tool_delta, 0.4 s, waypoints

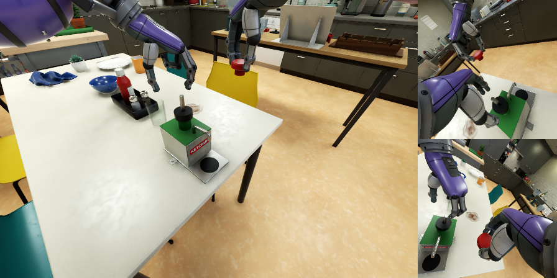R 71 112 374, 0 100 0, -34 0 94, 34, tips 15 22 124, 24 70 126, 7 71 125, -10 43 56. L -89 164 370, 0 100 0, -97 0 -25, 60, tips 16 -9 125, 24 -84 125, 6 -84 125, -10 -40 62. Base. Head 0 43. Camera 401, 0 68 73, 100 0 0

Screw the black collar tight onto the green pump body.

R595533516500500500485t501518496i498492498m500491497r500500500 L493563491500500469501t500500500i500499500m501499500r500500503 B500500500
